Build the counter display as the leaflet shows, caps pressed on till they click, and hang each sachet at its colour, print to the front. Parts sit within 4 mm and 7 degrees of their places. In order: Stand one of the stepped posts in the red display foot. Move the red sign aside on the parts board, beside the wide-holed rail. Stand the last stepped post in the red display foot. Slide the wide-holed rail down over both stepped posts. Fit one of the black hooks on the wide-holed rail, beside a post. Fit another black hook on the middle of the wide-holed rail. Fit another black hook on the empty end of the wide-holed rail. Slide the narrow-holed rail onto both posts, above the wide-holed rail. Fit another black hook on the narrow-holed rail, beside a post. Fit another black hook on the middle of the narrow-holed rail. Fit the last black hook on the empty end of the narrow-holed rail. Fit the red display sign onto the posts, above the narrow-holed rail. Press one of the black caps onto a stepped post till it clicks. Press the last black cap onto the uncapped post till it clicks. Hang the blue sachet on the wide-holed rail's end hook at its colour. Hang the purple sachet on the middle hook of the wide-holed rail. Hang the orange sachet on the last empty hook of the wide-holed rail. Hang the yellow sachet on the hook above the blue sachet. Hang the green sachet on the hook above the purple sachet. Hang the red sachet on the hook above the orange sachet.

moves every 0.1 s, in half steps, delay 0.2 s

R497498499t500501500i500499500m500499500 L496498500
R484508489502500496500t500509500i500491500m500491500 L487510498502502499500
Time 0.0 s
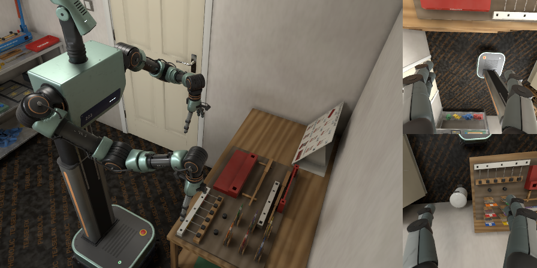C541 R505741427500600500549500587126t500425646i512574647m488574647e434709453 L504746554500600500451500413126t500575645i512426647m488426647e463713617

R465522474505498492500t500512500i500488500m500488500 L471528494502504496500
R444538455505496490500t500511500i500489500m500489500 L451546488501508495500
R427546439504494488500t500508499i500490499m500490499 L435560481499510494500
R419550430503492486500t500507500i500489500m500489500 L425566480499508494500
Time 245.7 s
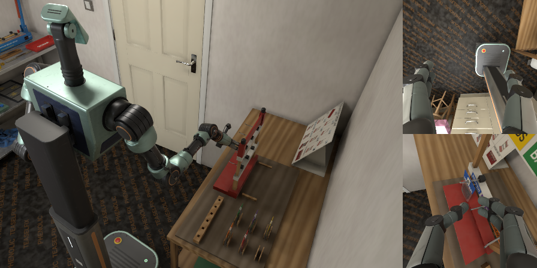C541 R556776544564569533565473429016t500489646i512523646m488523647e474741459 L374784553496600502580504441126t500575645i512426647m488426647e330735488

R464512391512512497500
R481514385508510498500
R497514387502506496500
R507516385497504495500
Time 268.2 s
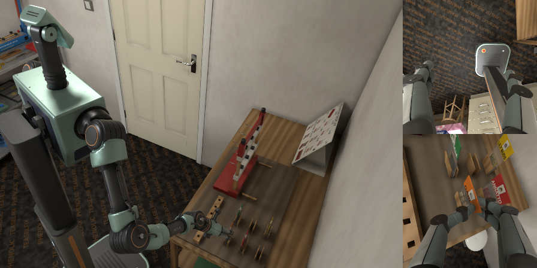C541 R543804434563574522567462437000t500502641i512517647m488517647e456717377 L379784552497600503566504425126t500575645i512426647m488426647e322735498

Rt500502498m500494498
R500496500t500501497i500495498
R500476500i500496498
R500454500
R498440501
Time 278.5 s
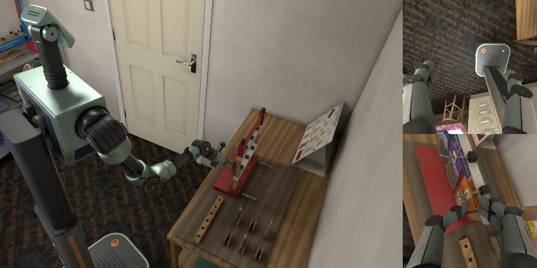C541 R552786517568571517562456435016t500489645i512523647m488522646e455739452 L379784552497600503566504425126t500575645i512426647m488426647e321735498

R477502404509478506500
R506514391504476502500
R534516390497480499500
R551516396493486500500
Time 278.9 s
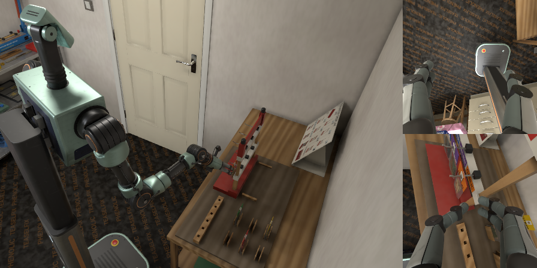C541 R545782504563573527570462440016t500489645i512523647m488522646e451742433 L379784552497600503566504425126t500575645i512426647m488426647e321735498

R558518399491490501500
R562516401491496501500
R559514405493500500500
R561512404494504501500
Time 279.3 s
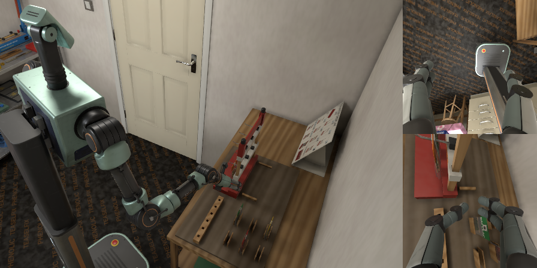C541 R554785482559574532577460450016t500489645i512523647m488522646e462735410 L379784552497600503566504425126t500575645i512426647m488426647e322735498

R565510404496508500500
R568508404498512501500
R566508408500514500500
R564508409502516499500
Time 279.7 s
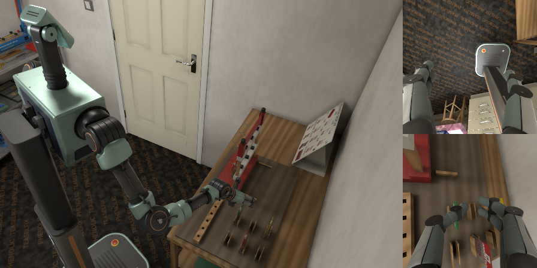C541 R568789462560576527576458450016t500489645i512523647m488522646e471727400 L379784552497600503566504425126t500575645i512426647m488426647e322735498

R562506413505516497500
R549508430505514497500
R535510453503510498500
R517510482502506499500
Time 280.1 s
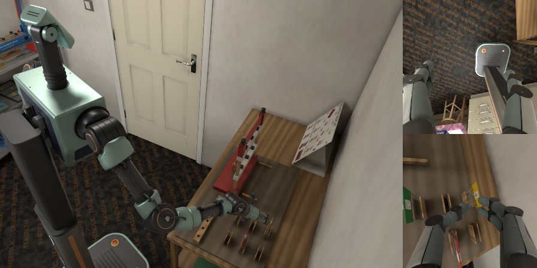C541 R582791443562575523570459442016t500489645i512523647m488522646e477721398 L379784552497600503566504425126t500575645i512426647m488426647e322735498

R507508500
R499506505
R499502503
hold
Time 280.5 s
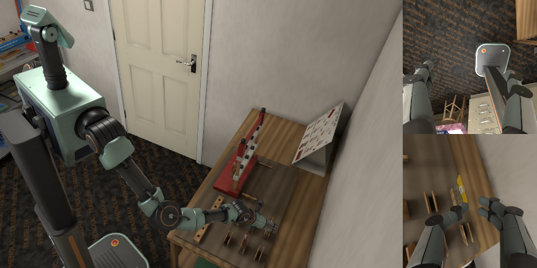C541 R587793438564574521567460437016t500489645i512523647m488522646e480721401 L379784552497600503566504425126t500575645i512426647m488426647e322735498

hold
hold
hold
R497496502
R495496503
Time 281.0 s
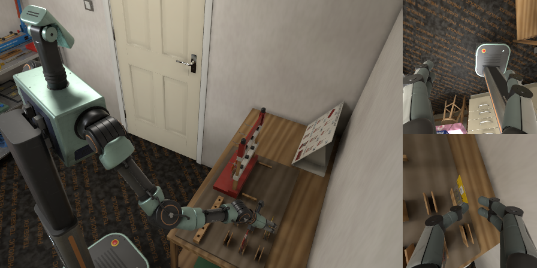C541 R587794438564574521567460437016t500489645i512523647m488522646e480721402 L379784552497600503566504425126t500575645i512426647m488426647e322735498

hold
hold
hold
R502516511
R508534521502500499500
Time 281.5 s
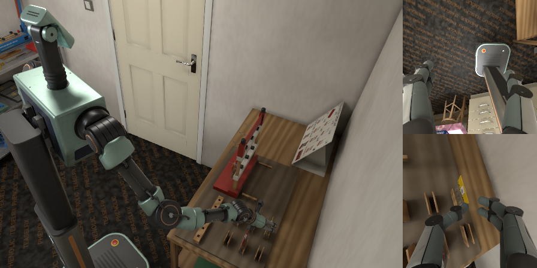C541 R587794438564574521567460437016t500489645i512523647m488522646e480721402 L379784552497600503566504425126t500575645i512426647m488426647e322735498

R510540527
R509532523
R505522516
R501510509
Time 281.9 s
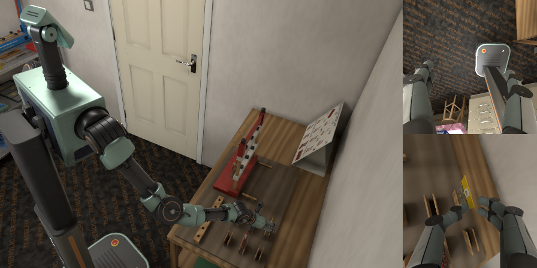C541 R589800441564574521567460437016t500489645i512523647m488522646e481724410 L379784552497600503566504425126t500575645i512426647m488426647e322735498

R498502501
hold
hold
hold
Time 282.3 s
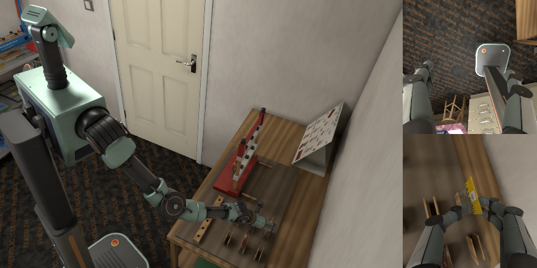C541 R590803444564574521567460437016t500489645i512523647m488522646e483724415 L379784552497600503566504425126t500575645i512426647m488426647e322735498

hold
R499496498499500503500
hold
hold
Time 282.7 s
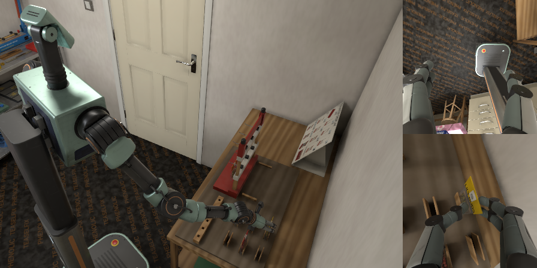C541 R590804444564574521567460437016t500489645i512523647m488522646e483724415 L379784552497600503566504425126t500575645i512426647m488426647e322735498

hold
hold
Rt500509497i500496501m500496501
Rt500511495
Rt500511495i500495500m500496500
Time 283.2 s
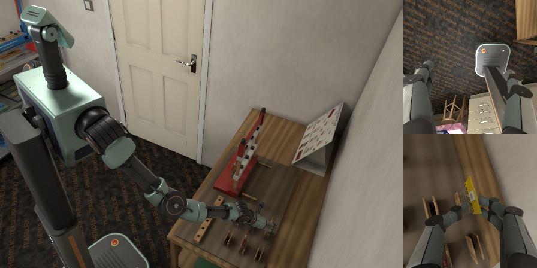C541 R590803444563575521567461437016t500489645i512523647m488522646e484724415 L379784552497600503566504425126t500575645i512426647m488426647e322735498

Rt500507496i500495499m500496499
hold
Rm500498500
Rt500503499i500497499
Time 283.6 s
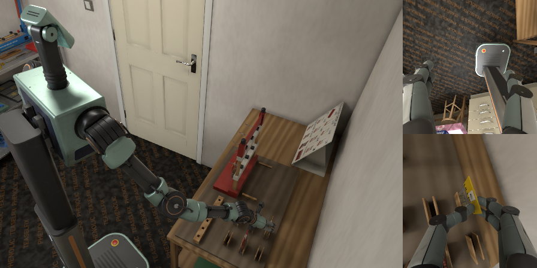C541 R590803444563575521567461437000t500501640i512518647m488518647e484724415 L379784552497600503566504425126t500575645i512426647m488426647e322735498

Ri500495499m500497500
Rt500503499i500494499m500496500
Ri500494499
Rt500503499i500494498m500495499
hold
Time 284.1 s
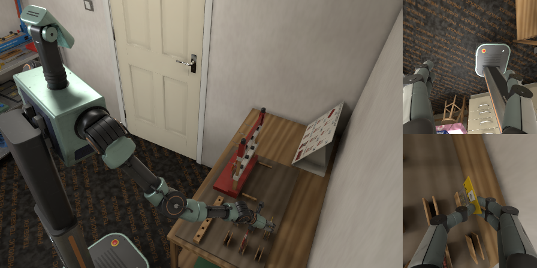C541 R590803444563575521567461437000t500501640i512517647m488517647e484724415 L379784552497600503566504425126t500575645i512426647m488426647e322735498

R497494499
R497476499
R498454501
R497436499
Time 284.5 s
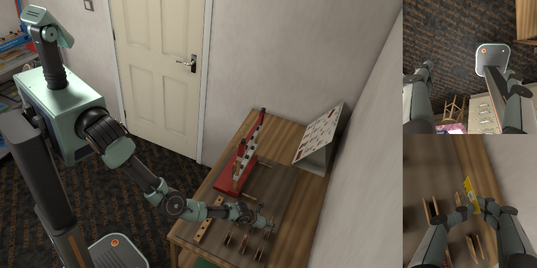C541 R590803444563575521567461437000t500501641i512516647m488516647e483724415 L379784552497600503566504425126t500575645i512426647m488426647e322735498

R496430500
R495418508
R493404519500496496500
R488400533499492494500
